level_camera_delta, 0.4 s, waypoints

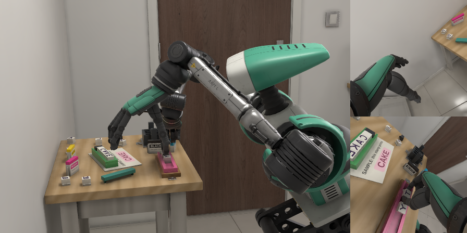R -46 464 1389, -1 100 1, -15 -1 99, 9, tips 16 30 124, 16 63 126, 7 45 63, -10 43 56, -22 41 51. L -88 302 988, 0 100 -1, 100 0 4, 96, tips 15 12 123, 21 -106 124, 4 -106 125, -13 -107 122, -28 -104 102. Camera 501, -1 24 97, 100 3 0

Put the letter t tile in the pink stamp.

R500501500500500500504t500497500i500504500m500500500r500500500l500500500 L500500500
